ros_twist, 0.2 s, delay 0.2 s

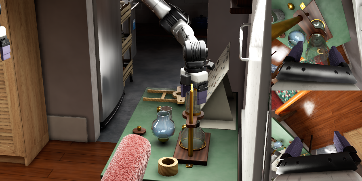R 537 12 379, 0 0 -100, 0 -100 0, 94. L 271 691 218, 0 1 -100, 50 86 0, 78. Base. Camera 1733 1199 845, -83 -42 -36, -44 90 -3

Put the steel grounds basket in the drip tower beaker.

right_twist: {linear: {x: 0.000, y: 0.000, z: 0.000}, angular: {x: 0.00, y: 0.00, z: 0.00}}
right_gripper: {position: 0.094}
left_twist: {linear: {x: -0.015, y: -0.042, z: 0.109}, angular: {x: 0.00, y: 0.00, z: 0.00}}
left_gripper: {position: 0.078}
cmd_vel: {linear: {x: 0.000, y: 0.000}, angular: {z: 0.00}}
